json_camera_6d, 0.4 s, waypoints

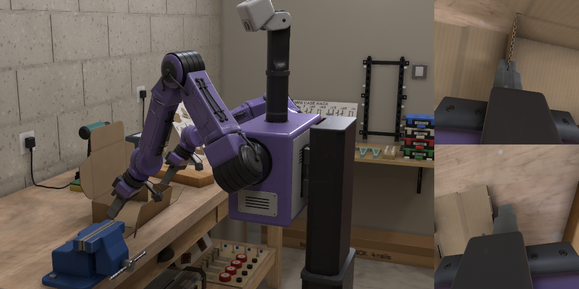R -195 143 2055, -52 83 18, 33 0 94, 0. L -317 207 1676, -54 77 35, 31 -21 93, 2. Base. Camera 1487, 0 -98 -22
{"right": {"position": [-0.195, 0.143, 2.055], "rotation": [-0.785, -0.555, 0.274, 0.329, 0.001, 0.944], "gripper": 0.000}, "left": {"position": [-0.317, 0.207, 1.676], "rotation": [-0.782, -0.609, 0.130, 0.315, -0.206, 0.927], "gripper": 0.002}, "base": [0.000, 0.000, 0.000]}

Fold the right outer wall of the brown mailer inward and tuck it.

{"right": {"position": [-0.204, 0.136, 2.031], "rotation": [-0.765, -0.561, 0.315, 0.332, 0.076, 0.940], "gripper": 0.000}, "left": {"position": [-0.317, 0.214, 1.679], "rotation": [-0.800, -0.579, 0.158, 0.326, -0.199, 0.924], "gripper": 0.000}, "base": [0.000, 0.000, 0.000]}
